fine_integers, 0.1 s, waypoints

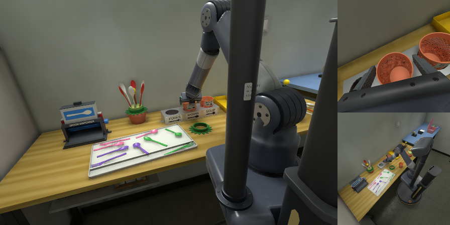R 634 162 93, 79 1 -61, 1 -100 0, 96. Base. Camera -375 298 468, 92 0 -39, -4 -99 -9
63433,16161,9283,-28158,-127,-13822,9555,0,0,0

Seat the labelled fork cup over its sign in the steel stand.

61558,15926,11632,-28134,-99,-13838,9555,59,-12,0
